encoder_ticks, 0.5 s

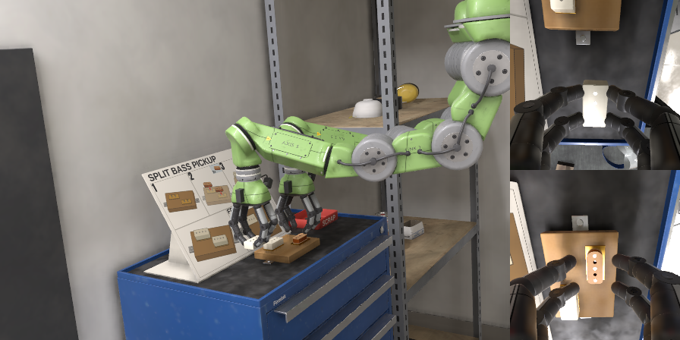R joints -21 9 56 43 128 137 -11, 550 -20 1025, 0 0 -100, -94 34 0, 40, tips 19 -28 147, 18 27 147, -18 27 147, -18 -28 147. L joints -3 24 46 38 53 -138 35, 622 171 1051, 0 0 -100, -93 36 0, 22, tips 18 19 145, 18 -19 145, -18 -19 145, -18 19 145. Torso joints 836. Base. Camera 227 1499 1484, 27 -94 -19, -96 -26 -9
1811,2156,2681,2534,3505,3608,1924,40,19,-28,147,18,27,147,-18,27,147,-18,-28,147,2016,2320,2573,2480,2647,476,2442,22,18,19,145,18,-19,145,-18,-19,145,-18,19,145,836,0,0,2048

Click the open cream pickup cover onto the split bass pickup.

1894,1998,2848,2568,3440,3697,1775,59,19,-37,147,18,38,146,-18,37,146,-18,-38,146,1945,2256,2648,2479,2660,457,2527,7,19,-5,134,18,20,123,-18,19,124,-18,-20,122,836,0,0,2048
